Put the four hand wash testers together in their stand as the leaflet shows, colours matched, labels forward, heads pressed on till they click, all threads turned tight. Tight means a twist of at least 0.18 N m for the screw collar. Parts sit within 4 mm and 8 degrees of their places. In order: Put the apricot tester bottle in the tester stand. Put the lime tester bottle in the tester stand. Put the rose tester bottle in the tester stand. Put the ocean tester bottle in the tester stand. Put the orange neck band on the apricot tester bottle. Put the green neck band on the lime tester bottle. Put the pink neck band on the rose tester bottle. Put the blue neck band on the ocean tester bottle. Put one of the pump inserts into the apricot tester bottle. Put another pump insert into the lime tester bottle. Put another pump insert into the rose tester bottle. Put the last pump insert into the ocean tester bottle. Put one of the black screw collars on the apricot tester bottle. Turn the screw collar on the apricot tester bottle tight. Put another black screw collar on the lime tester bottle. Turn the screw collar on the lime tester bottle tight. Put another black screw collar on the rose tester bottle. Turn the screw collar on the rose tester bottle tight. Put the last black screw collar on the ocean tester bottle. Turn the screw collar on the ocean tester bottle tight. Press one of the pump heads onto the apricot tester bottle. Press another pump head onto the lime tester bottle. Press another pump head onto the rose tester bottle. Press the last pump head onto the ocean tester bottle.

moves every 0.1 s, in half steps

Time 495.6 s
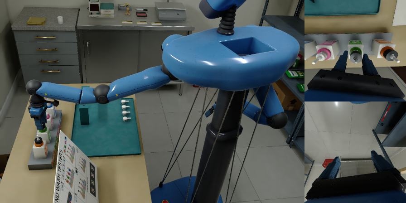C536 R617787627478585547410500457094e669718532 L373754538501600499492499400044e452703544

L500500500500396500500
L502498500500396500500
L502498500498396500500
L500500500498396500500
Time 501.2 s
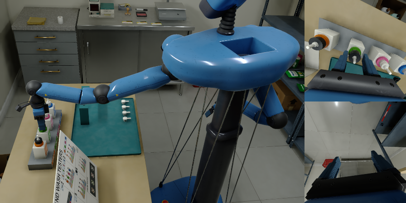C536 R617787627478585547410500457094e669718532 L373754538501600500470500595045e452703544

L500500498500492500500
L500500498500456500500
L500500500500416500500
L500498500498398500500
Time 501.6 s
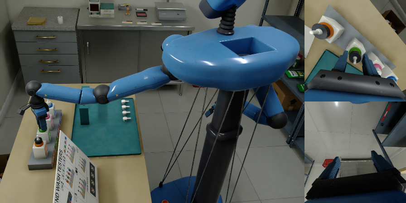C536 R617787627478585547410500457094e669718532 L373755538501600501432500573045e452703544

L500498500498396500500
L500500500498396498500
L502500500498398498500
L500498500498398500500
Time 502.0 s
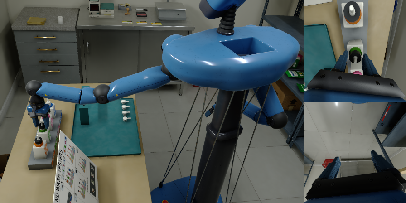C536 R617787627478585547410500457094e669718532 L373754538501600500400501502045e452703544

L500500500498396500500
L500500500498396500500
L500500500498396500500
L502500500500396500500
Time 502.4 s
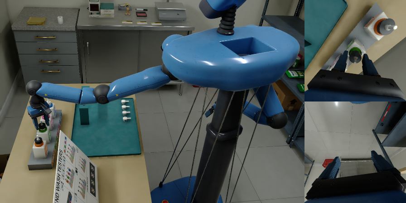C536 R617787627478585547410500457094e669718532 L373755538501600499429500430045e452703544

L502498500500396500500
L500500500498396498500
L500500500498396498500
L500498500498396500500
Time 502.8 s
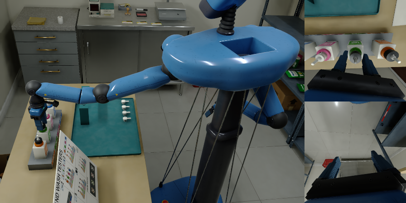C536 R617787627478585547410500457094e669718532 L373755538502600499502499400045e451702544

L500498500498396500500
L500500500500396500500
L500500500500396500500
L502498500498396500500
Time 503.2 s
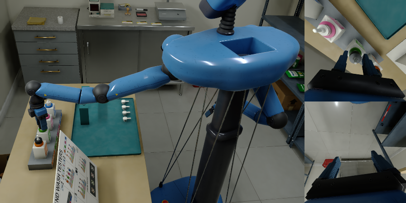C536 R617787627478585547410500457094e669718532 L373755538502600500573498432045e451702544

L500498500498396500500
L500500502498398500500
L500500500498398500500
L500500500500396500500
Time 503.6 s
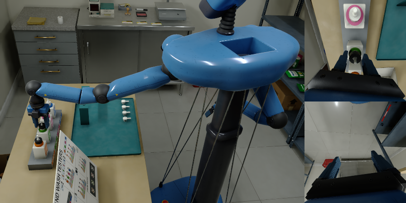C536 R617787627478585547410500457094e669718532 L373755538502600500600498505045e451702544

L500498500500396500500
L500498500498396498500
L500500500498404498500
L500500500498440500500
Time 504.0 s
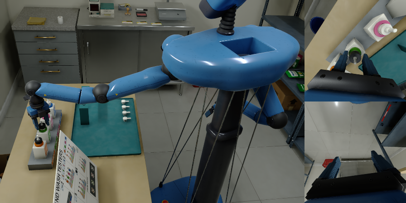C536 R617787627478585547410500457094e669718532 L373755538502600501571498570045e451702544

hold
hold
hold
L500500500500500500460
L500500502500500500460
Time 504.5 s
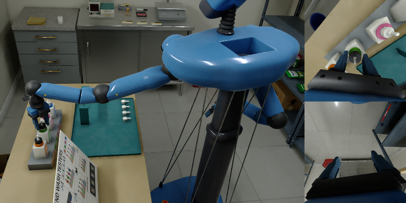C536 R617787627478585547410500457094e669718532 L373755538502600500568498573045e451702544

L500498502500500500460
L500498500500500500460
L500500500500500500490
L500500500500500500490
L502498500502524500490
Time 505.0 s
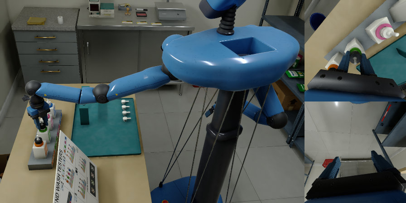C536 R617787627478585547410500457094e669718532 L373755538502600500568498573033e451702544

L502500500502566500500
L500500500502594502500
L500500502502604500500
L500500502502604500500
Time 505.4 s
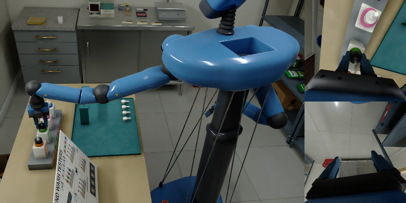C536 R617787627478585547410500457094e669718532 L373755538502600500598498518033e451702544

L500500500504604499500
L502500500504604499500
L502500500502604500500
L500500500502604500500
